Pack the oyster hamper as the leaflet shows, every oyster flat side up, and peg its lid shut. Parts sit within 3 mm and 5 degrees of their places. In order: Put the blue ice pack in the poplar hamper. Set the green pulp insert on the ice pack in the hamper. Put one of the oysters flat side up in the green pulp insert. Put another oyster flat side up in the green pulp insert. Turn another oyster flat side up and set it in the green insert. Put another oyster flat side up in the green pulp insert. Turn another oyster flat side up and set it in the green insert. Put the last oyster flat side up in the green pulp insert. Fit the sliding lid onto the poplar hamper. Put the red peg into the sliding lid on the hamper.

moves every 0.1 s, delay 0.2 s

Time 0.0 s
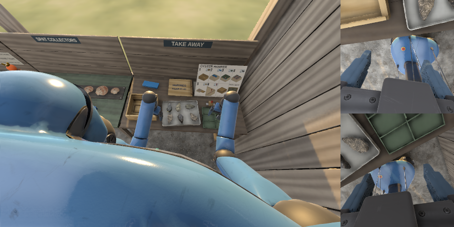C562 R584685340500600500593500462094e565643264 L473685340500600500592500462094e456652267

hold
R500496500501500500500 L496499503501497500500
R500489501504500500500 L489497508503492500500
R500480501507500499500 L479494515505485500500
R501471502510500499500 L468491522507477499500
R501463503513500498500 L459489527507472499500
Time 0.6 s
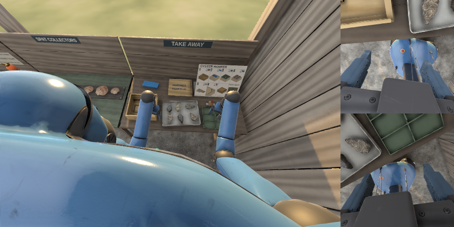C562 R584682340500600504593501462094e565643263 L470685343500600503595501470094e455652267

R502457503515500498500 L452487531506469499492
R502458503515500498500 L449485534505467499500
R501464503513500498500 L448485534505468498500
R500473503509500499500 L448484534504469498500
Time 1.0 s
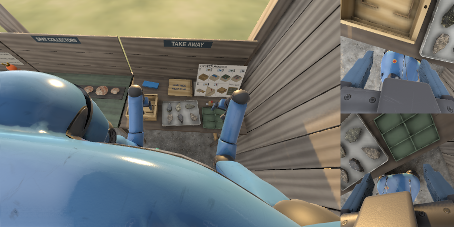C562 R585665342503597525593507463094e564645259 L452680356499599512599500513086e456652273

R500481502506500499500 L448484533503470498500
R501489501504500499500 L448484533502472497500
L448483532502473497500
L449482532501473497500
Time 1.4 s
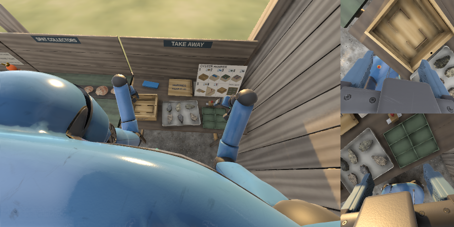C562 R585654342505593537593509464094e564646258 L429673370496599516583494556086e450649289

L449482531500474497500
L449482530498475496500
L449481529496476495500
L452480527494477496500
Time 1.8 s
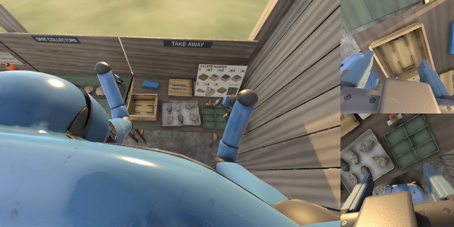C562 R585654342505592538593509464094e564646257 L406665384495599514553490584086e439641306

L454480525493478496500
L460482522493481496500
L464483519494484497500
L473486514496487498500
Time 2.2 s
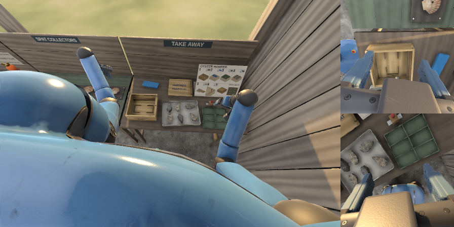C562 R585654342505592538593509464094e564646257 L385657396499600504521497598086e425624324

L482489509498491499500
L491494505499495500500
L497497502
hold
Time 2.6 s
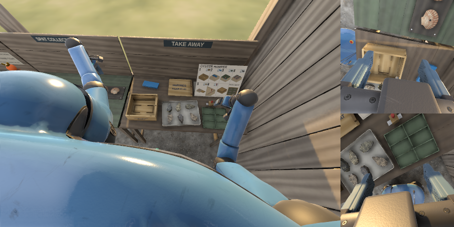C562 R585654342505592538593509464094e564646257 L374652401502600498504502600086e415606334

hold
L500500500
B502500498
B506499494
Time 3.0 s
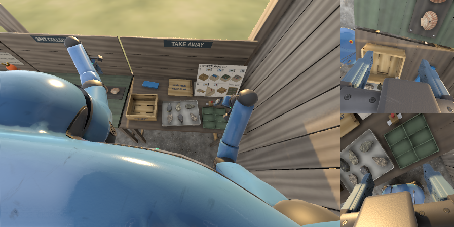C562 R585654342505593538593509464094e564646257 L374652402502600498503502600086e414604335

B511498489
B517497484
B522495479
B526494475
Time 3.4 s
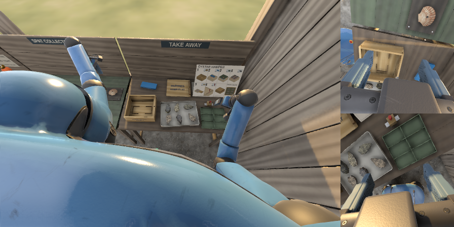C562 R585653343506592538593509464094e565646258 L374652402502600498503502600086e414604335

B529494472
B531494470
B531493469
B531493469
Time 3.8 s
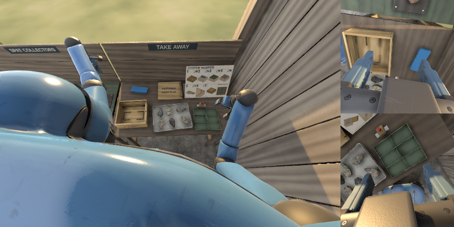C562 R585654342505593538593509464094e563646256 L374652402502600498503502600086e412604333

B531494470
B529494472
B526495474
B522495478
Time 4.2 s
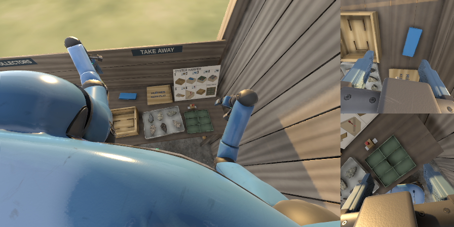C562 R585654342505592538593509464094e563646257 L374652402502600498503502600086e412604333

B518496482
B513497488
B507499493
R498498498500500500500
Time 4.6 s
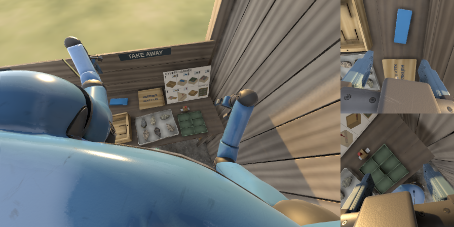C563 R585654342505593537593509464094e563646256 L374652401502600497503503600086e412604333

hold
hold
hold
hold
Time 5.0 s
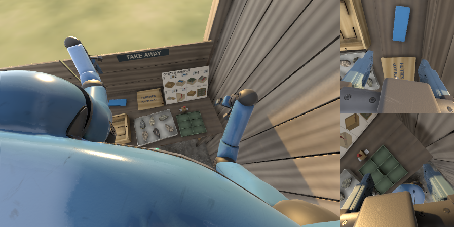C562 R585654342505593537593510464094e564646258 L374652402502600498503502600086e414604335

hold
hold
R500503500e500503500 L500503499e500503500
R499506499e500507500 L499507499e500507500
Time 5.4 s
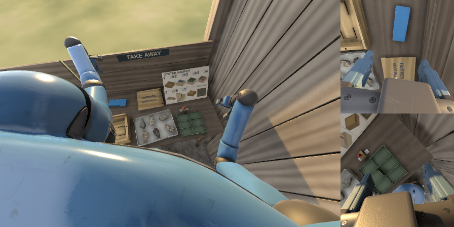C562 R585654342505593537593509464094e564646257 L374652401502600498503502600086e414604335

R499510499e500512500 L499511499e500512500
R500515500e500516500 L499514500e500516500
R500519500e500519500 L500519500e500519500
R501522500e500521499 L501522501e500520500
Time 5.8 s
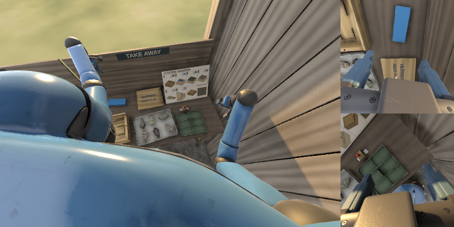C562 R585654343505593537593509464094e565645258 L374652402502600498503502600086e414603335

R500525500e499522497 L501525500e500522500
R500524500e499521498 L500523500e500521500
R500521499e500520500 L500521499e500520500
R500519499e500520500 L500519499e500520500
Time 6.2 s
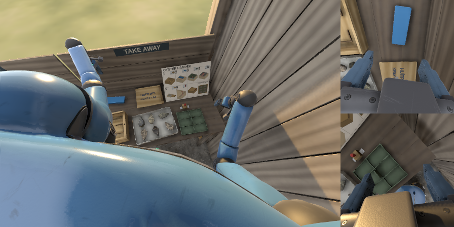C562 R585655342505593537593510464094e564646257 L374653402502600498503502600086e414604335

R500519499e500520500 L500519499e500520500
R500520500e500520500 L500520500e500520500
R500519500e500520501 L500519500e500520500
R500520500e500520500 L500519500e500520500
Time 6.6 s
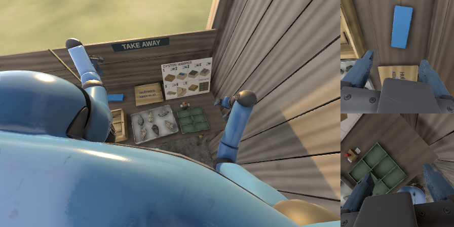C562 R585656342505593537593509464094e564646257 L374653402502600498503502600086e414605335

R500519500e500520500 L500519500e500520500
R500520499e500520500 L500520500e500520500
R500520500e500520500 L500520500e500520500
R500519500e500520500 L500519500e500520500
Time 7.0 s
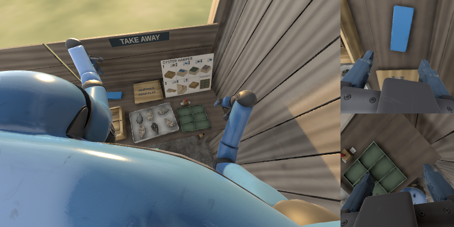C562 R585656342505593537593509464094e564645257 L374653402502600498503502600086e414603335

R500520500e500520500 L500520499e500521500
R500520500e500520500 L500520499e500521500
R500519499e500520500 L500519500e500520500
R500519499e500520500 L500519500e500520500
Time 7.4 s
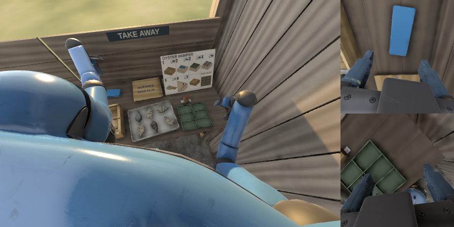C562 R585656342505593537593509464094e564645257 L374654401502600498503502600086e414604335

R500519500e500520501 L500519500e500520500
R500519500e500520501 L500519500e500520500
R500520500e500520500 L500519500e500520500
R500520500e500520500 L500520499e500520500
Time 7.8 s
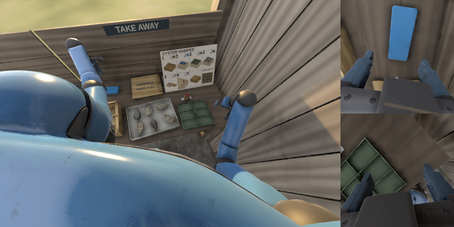C562 R585655342505593537593509464094e564645257 L374653402502600498503502600086e414603335

R500521500e500520500 L500521499e500521500
R500520500e500520500 L500521500e500521500
R500520499e500520500 L500520500e500520500
R500519499e500520500 L500519500e500520500
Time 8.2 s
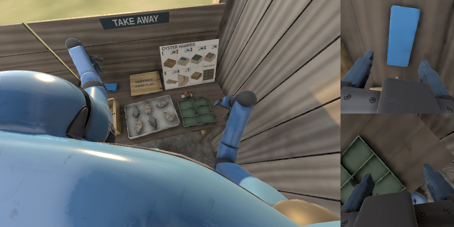C562 R585656342505593537593509464094e564645257 L374654401502600498503502600086e414603335

R500519500e500520500 L500519500e500520500
R500519500e500520501 L500518500e500520500
R500517500e501520502 L500516500e500520500
R500513500e501518503 L500513500e500519500
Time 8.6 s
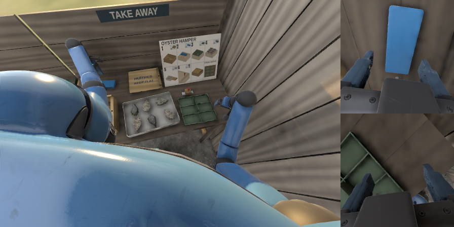C562 R585655342505593537593509464094e564646257 L374653402502600498503502600086e414605335

R500508500e501512502 L500509500e500512500
R500504500e500505500 L500504500e500506500
L500501499
hold
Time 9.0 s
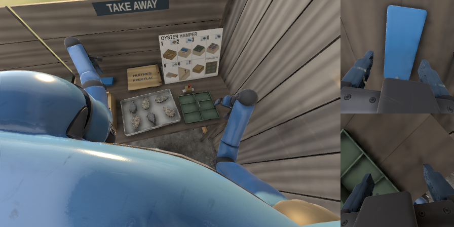C562 R585653342505593537593509464094e564646258 L374651402502600498503502600086e414604335

hold
hold
L499501504501497501500
L498503507502494502500
L499505505502496502500
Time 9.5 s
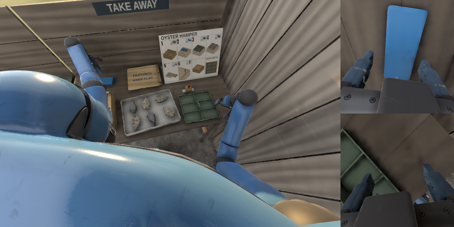C562 R585654342505593537593509464094e564646258 L374652401502600498503502600086e414604335

L500508501
hold
hold
L500500500
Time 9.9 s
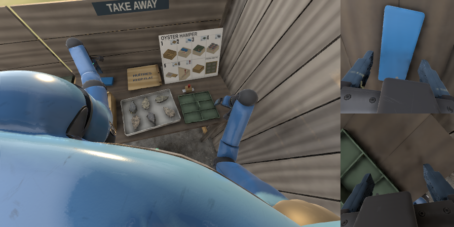C562 R585654342505593537593509464094e564646258 L374654403500600500498500600086e414605335

hold
L500501500
L500509500500499500500
L499517499
L499520499
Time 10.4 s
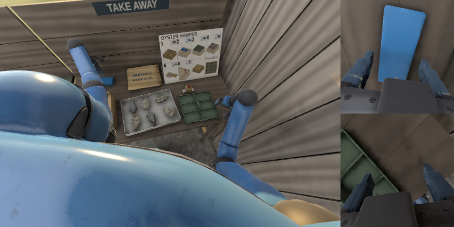C562 R585654342505593537593509464094e564646258 L374655404500600500497500600086e414605335

L500518500
L500510500
hold
hold
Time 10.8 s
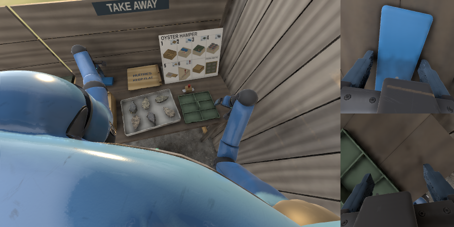C562 R585654342505593537593509464094e564646258 L374663403500600500497500600086e415605335

L500500500
hold
L500500500500500500492
hold
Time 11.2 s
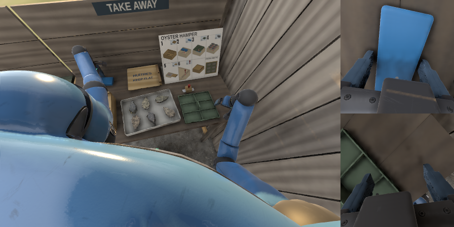C562 R585654342505593537593509464094e564646258 L373663403500600500497500600086e415606335

hold
hold
hold
L500499500500500500492
hold
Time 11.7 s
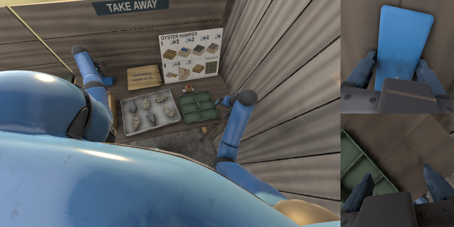C562 R585654342505593537593509464094e564646258 L373663403500600500497500600078e415605335

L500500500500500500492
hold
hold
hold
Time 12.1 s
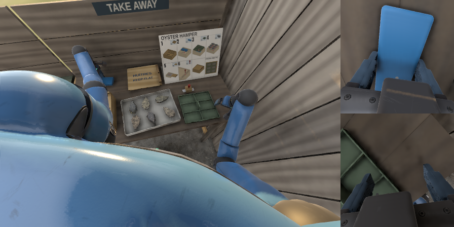C562 R585654342505593537593509464094e564646258 L373663403500600500497500600070e415605335

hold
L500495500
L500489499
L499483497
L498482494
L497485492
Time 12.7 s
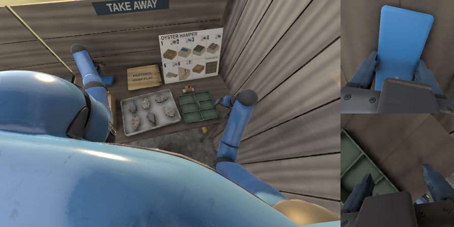C563 R585654342505593537593509464094e564646257 L373660403500600500497500600070e415605335

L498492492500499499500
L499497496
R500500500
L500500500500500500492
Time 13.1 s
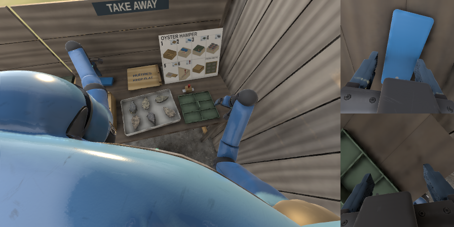C562 R585654343505593537593510464094e564646258 L372655400501600500496500600066e414607333

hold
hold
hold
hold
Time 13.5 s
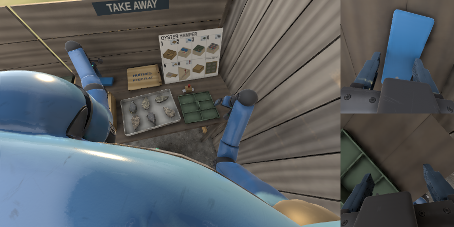C562 R585654342505593537593509464094e564646258 L372655400501600500496500600062e414608333

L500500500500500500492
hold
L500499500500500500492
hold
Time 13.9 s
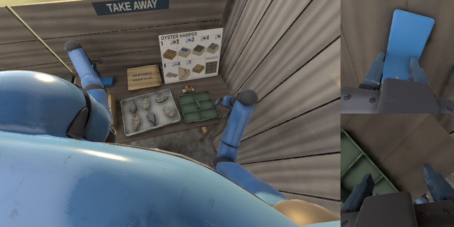C562 R585654342505593537593509464094e564646258 L372655400501600500496500600046e414608333

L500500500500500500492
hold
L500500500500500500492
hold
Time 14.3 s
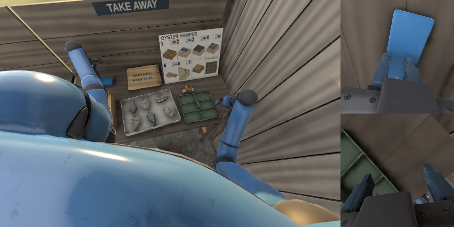C562 R585654342505593537593509464094e564646258 L372655400501600500496500600030e414607333

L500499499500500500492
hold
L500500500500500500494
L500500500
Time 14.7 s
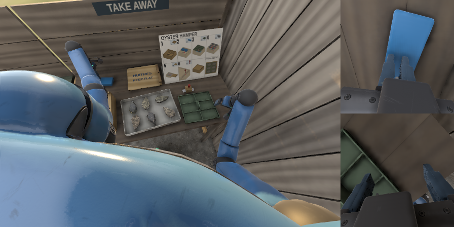C562 R585654342505593537593509464094e564646258 L372655400501600500496500600014e414607333

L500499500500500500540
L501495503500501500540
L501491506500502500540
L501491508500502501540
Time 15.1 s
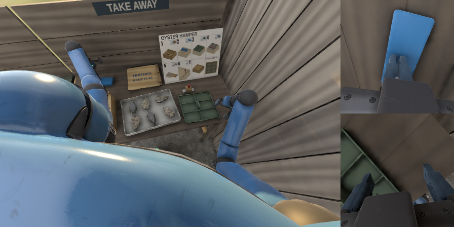C562 R585654342505593537593509464094e564646258 L372655400501600500496500600006e414607333

L502495507500502501540
L501501505500502500540
L500507501500501500540
L500505500500500500535
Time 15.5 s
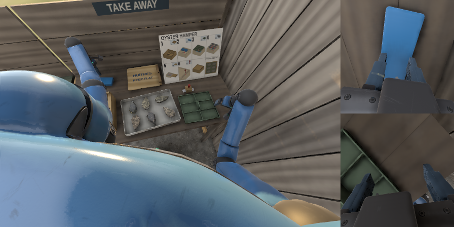C562 R585654342505593537593509464094e564646258 L373652403500600500499500600039e414604336

L500502500
hold
hold
hold
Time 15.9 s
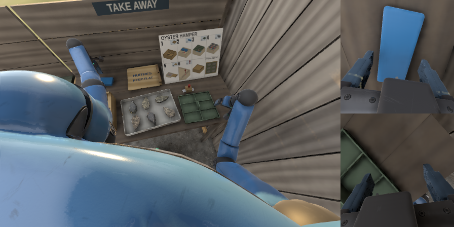C562 R585654342505593537593509464094e564646258 L373654404500600500500500600086e414603336

hold
L500504499
L501509498
L501513498
L500515499
L500515500
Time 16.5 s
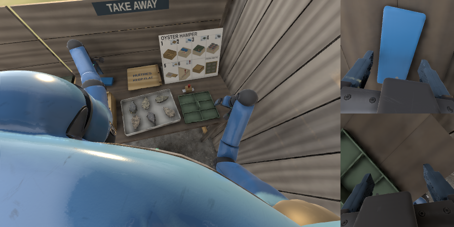C562 R585654342505593537593509464094e564646258 L373656404500600500500500600086e414604335

L500512500
L500507500
hold
hold
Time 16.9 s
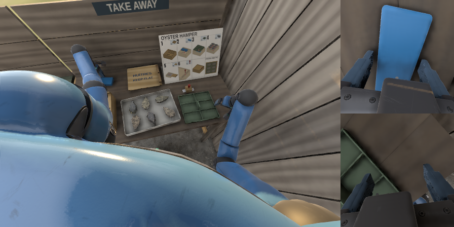C562 R585654342505593537593509464094e564646258 L373663403500600500500500600086e414605335

hold
hold
L500499500500500500492
hold
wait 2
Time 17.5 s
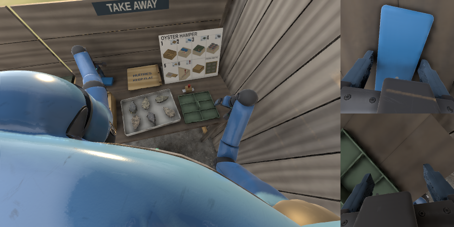C562 R585654342505593537593509464094e564646258 L373663403500600500500500600086e414605335

L500500500500500500492
hold
L500500500501500500492
hold
